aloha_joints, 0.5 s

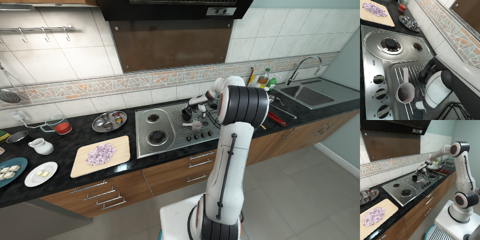R joints 28 24 91 20 71 -109, 638 -160 107, -3 0 -100, 73 68 -2, 26, tips 23 34 156, 23 99 156, 9 62 104, -14 57 93, -30 56 84. Torso joints 524. Base. Head -16 42. Camera 22 132 679, 71 -21 -67, -28 -96 0
[0.488, 0.411, 1.586, 0.355, 1.235, -1.898, 0.19, 0.023, 0.034, 0.156, 0.023, 0.099, 0.156, 0.009, 0.062, 0.104, -0.014, 0.057, 0.093, -0.030, 0.056, 0.084, 0.524, 0.000, 0.000, 0.000, -0.283, 0.731]

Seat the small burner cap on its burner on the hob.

[0.610, 0.540, 1.496, 0.394, 1.145, -1.845, 0.21, 0.023, 0.031, 0.155, 0.023, 0.101, 0.156, 0.009, 0.062, 0.106, -0.014, 0.057, 0.094, -0.030, 0.056, 0.085, 0.524, 0.000, 0.000, 0.000, -0.283, 0.731]
